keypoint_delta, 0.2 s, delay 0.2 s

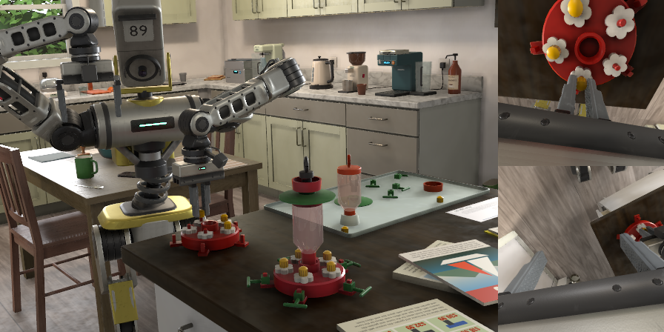R -371 181 1413, 0 100 0, 93 0 36, 110. L -133 418 1392, 0 100 0, -87 0 -49, 15. Base. Camera 486, -1 22 98, 100 5 0

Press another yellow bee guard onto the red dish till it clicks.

R500500500 L500521500508500504494500497
